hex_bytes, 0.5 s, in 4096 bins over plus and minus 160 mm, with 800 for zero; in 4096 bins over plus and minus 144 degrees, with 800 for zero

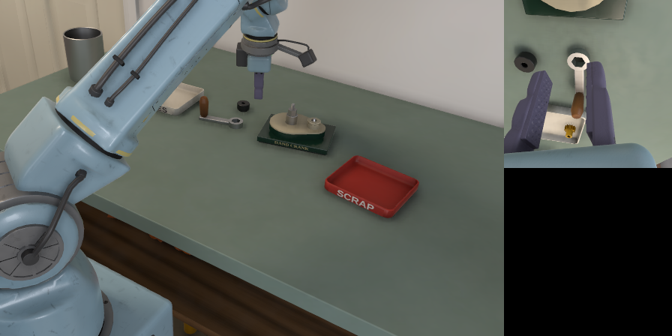R 38 430 917, 4 100 7, -5 7 -100, 32. Base. Camera 527, 3 55 83, 100 -6 0

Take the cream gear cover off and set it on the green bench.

CAE9648388168CC69D8F6800800800
